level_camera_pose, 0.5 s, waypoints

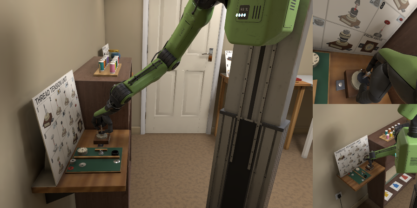R -223 473 922, 2 100 -1, -85 2 52, 21, tips 17 22 107, 16 72 108, 7 43 74, -10 40 66. Base. Camera 516, 1 34 94, 100 -4 0
R444618480502600499415502552021t500500500i500500500m500500500r500500500 B500500500

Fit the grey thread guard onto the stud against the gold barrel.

R451618480503600497434504575021m500500501
